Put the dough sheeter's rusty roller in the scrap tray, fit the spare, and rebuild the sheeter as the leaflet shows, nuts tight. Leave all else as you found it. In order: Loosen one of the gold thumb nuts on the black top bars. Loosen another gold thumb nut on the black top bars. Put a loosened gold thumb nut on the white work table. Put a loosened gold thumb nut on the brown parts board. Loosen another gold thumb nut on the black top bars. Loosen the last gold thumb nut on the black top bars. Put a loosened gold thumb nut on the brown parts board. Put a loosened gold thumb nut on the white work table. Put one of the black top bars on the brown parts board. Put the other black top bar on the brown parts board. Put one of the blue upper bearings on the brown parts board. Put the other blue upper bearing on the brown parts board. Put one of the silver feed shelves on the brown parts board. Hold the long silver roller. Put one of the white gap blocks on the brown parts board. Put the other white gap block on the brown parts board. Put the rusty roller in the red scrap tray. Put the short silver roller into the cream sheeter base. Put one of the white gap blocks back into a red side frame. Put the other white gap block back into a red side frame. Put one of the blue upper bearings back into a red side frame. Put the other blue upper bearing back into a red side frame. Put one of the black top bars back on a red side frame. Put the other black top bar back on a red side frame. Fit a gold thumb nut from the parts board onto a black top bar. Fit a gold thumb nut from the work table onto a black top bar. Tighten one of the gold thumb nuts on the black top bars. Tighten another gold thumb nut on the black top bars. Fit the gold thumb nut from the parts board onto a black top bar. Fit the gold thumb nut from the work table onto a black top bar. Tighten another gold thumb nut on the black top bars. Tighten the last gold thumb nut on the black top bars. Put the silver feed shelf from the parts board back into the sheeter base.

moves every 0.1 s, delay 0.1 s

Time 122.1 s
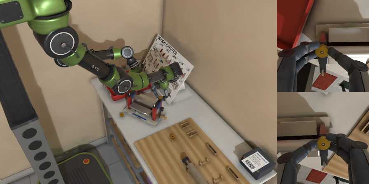C544 R534768520501600500592499460016t500482645i512514645m488516646e481687467 L497768543498600501584502446016t500517644i512485645m488482646e399702533

Rt500499500i500501500m500501500 L500498498t500501500i500499500m500499500
R499498498499501501500t500498500i500502500m500502500 L500498498500502498500t500502500i500498500m500498500
R499498498499530500500t500498500i500503500m500503500 L499499497501531499500t500503500i500497500m500497500
R499498498500553500500t500497500i500505500m500504500 L499499498501553500500t500504500i500497500m500497500
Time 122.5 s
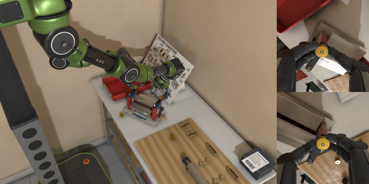C544 R534768520500600500600500502019t500480645i512515645m488517646e486680473 L497768543499600499599501485020t500519645i512483645m488480646e395704530

R499499499500565500500t500494500i500508501m500508500 L499499498500566500500t500507500i500493500m500494500
R498499500501571500500t500493500i500508501 L500499499499571499500i500492501
R498499500501573500500i500506501 L500498499499574499500t500505501i500494501
R498499500501574500500t500498500m500503501 L500498499498574499500
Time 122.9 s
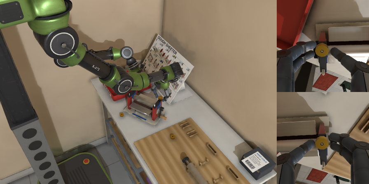C544 R534768520501600499582499442032t500474645i512523646m488523646e478689464 L497768543499600501571502429032t500525645i512477646m488475646e401702534

R498498500501574500500 L499498500499575500500
R498498500501574500500t500508500i500492500m500492500 L498498500499574500500t500492500i500508500m500508500
R498498500501574500500t500512500i500490500m500490500 L498498499499574501500t500498500i500501500m500501500
R499499501502562499500t500502500i500499500m500498500 L498498499499562501500t500493498i500505499m500505499
